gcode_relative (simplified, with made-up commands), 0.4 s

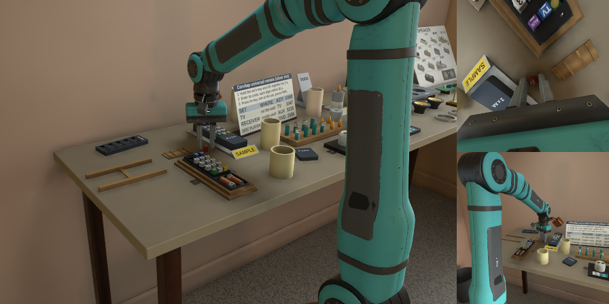R 615 165 22, -1 0 -100, 17 99 0, 23. Camera -440 479 470, 86 -31 -39, -33 -94 3

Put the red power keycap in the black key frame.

G91 G1 X-0.1 Y0.1 Z-0.1 A0.2 B-0.3 C0.0 S8.2
